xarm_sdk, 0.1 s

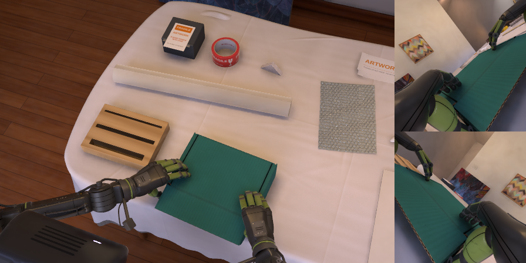R 458 -165 64, 49 29 -82, 71 42 57, 86, tips 15 -4 124, 21 97 125, 4 97 126, -13 97 122, -27 96 106. L 477 60 64, 44 -37 -82, -63 52 -58, 86, tips 15 4 124, 21 -96 126, 4 -97 126, -13 -97 122, -28 -98 106. Base. Camera -55 -309 1353, 47 24 -85, 36 -93 -7
right.set_servo_cartesian([457.7, -164.8, 63.9, 145.3, 0.2, 120.6])
right.set_gripper_position(762)
right.move_thumb(14.7, -3.9, 124.5)
right.move_index(21.1, 97.1, 124.9)
right.move_middle(3.9, 97.3, 125.5)
right.move_ring(-12.8, 97.5, 121.8)
right.move_little(-27.3, 96.3, 106.4)
left.set_servo_cartesian([476.5, 60.0, 64.4, -144.7, -0.4, -129.9])
left.set_gripper_position(760)
left.move_thumb(15.0, 4.1, 124.1)
left.move_index(21.4, -96.4, 125.5)
left.move_middle(4.3, -97.1, 125.5)
left.move_ring(-12.7, -97.4, 121.7)
left.move_little(-27.9, -97.9, 105.7)
base.move(0.0, 0.0, 0.0)

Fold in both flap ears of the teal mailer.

right.set_servo_cartesian([462.7, -163.3, 62.6, 144.5, 0.1, 120.5])
right.set_gripper_position(751)
right.move_thumb(16.6, -2.7, 124.5)
right.move_index(20.3, 96.9, 125.3)
right.move_middle(4.0, 97.1, 125.6)
right.move_ring(-12.8, 97.6, 121.8)
right.move_little(-27.6, 97.9, 105.5)
left.set_servo_cartesian([481.0, 57.5, 63.1, -143.9, -0.4, -129.8])
left.set_gripper_position(753)
left.move_thumb(15.9, 2.7, 124.4)
left.move_index(21.4, -95.8, 125.6)
left.move_middle(4.3, -97.2, 125.5)
left.move_ring(-12.6, -96.8, 121.7)
left.move_little(-27.8, -98.1, 105.8)
base.move(0.2, 0.1, 0.0)
